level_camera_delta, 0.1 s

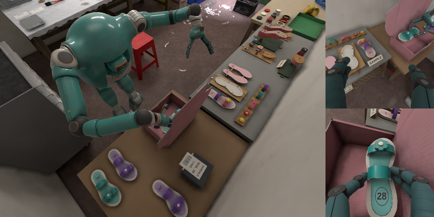R 61 745 361, 57 76 32, 73 -29 -62, 49, tips 0 -33 145, 12 30 146, -12 36 147. L 228 603 737, 18 65 -74, -98 5 -20, 126, tips 0 75 145, 12 -74 147, -12 -74 147. Base. Camera 1627, 1 86 51, 100 -1 0

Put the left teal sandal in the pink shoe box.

R503531496500500500485t500512498i500494499m500488498 L500500500 B500500500
